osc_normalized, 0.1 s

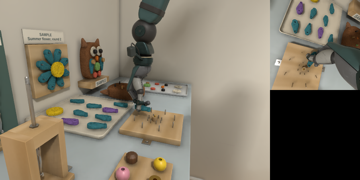R 444 140 50, -60 6 -80, 79 -8 -61, 0, tips 45 53 117, 21 42 63, 5 40 110. Base. Camera 154 565 259, 60 -75 -29, -78 -63 3

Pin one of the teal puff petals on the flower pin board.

[-0.007, 0.002, -0.008, 0.003, -0.005, -0.041, 1.00, 0.000, 0.000, 0.000, 0.000, 0.000, 0.000, 0.000, 0.000, 0.000, 0.000, 0.000, 0.000]
